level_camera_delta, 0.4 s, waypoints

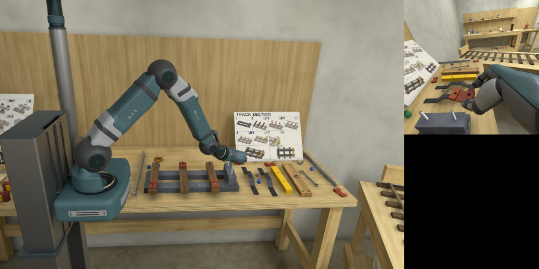R 187 604 1200, 15 69 71, 98 0 -21, 14, tips 14 27 124, 15 67 125, 7 45 63. Base. Camera 781, 1 37 93, 100 -4 0

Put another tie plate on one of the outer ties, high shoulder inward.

R425542624502475500486t504536484i507466484m500500501
